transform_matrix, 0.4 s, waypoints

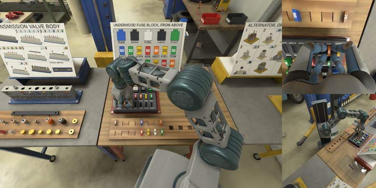R 278 460 77, 0 1 -100, 25 97 1, 25, tips 0 -22 156, 23 0 156, 0 22 156, -22 0 156. Base. Head 29 54. Camera 4 199 675, 51 28 -81, 48 -88 0
matrix: -0.969 0.245 -0.002 0.278 0.245 0.969 0.007 0.460 0.004 0.006 -1.000 0.077; gripper: 0.025; thumb: 0.000 -0.022 0.156; index: 0.023 0.000 0.156; middle: 0.000 0.022 0.156; ring: -0.022 0.000 0.156
base: 0.000 0.000 0.000
head: 0.505 0.950

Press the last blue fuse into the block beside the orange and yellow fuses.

matrix: -0.968 0.249 0.000 0.264 0.249 0.968 0.004 0.414 0.001 0.004 -1.000 0.103; gripper: 0.024; thumb: 0.000 -0.023 0.156; index: 0.022 0.000 0.156
